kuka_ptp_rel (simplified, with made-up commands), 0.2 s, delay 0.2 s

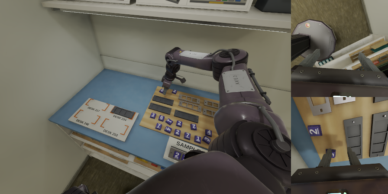R joints 94 58 -117 58 -65 15 64, 544 -517 64, 9 2 -100, -49 87 -2, 43. L joints -33 8 -19 138 -40 -106 -27, 240 121 30, 7 10 -99, 99 7 7, 110. Torso joints 709. Base. Head -34 46. Camera 120 -48 641, 57 -39 -72, -57 -82 0

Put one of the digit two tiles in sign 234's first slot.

R: PTP_REL {A1 -0.69, A2 -2.00, A3 -3.83, A4 -7.56, A5 1.70, A6 6.08, A7 -3.00}
L: PTP_REL {A1 -0.10, A2 -0.32, A3 0.08, A4 0.37, A5 0.09, A6 -0.40, A7 -0.39}
SET_torso({t1 -2.5})
